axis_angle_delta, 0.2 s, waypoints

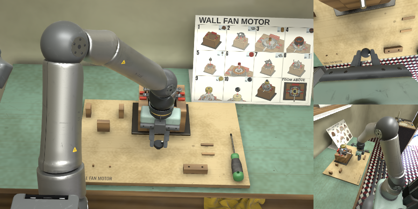R 386 -224 101, 0 0 -100, -6 -100 0, 28. Base. Camera -701 -164 1191, 76 -3 -65, -1 -100 4

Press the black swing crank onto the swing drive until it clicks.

position: 3.7 -0.3 3.5; rotation: 0.12 0.08 -0.99 0.3; gripper: 0.0
base: 0.0 0.0 0.0
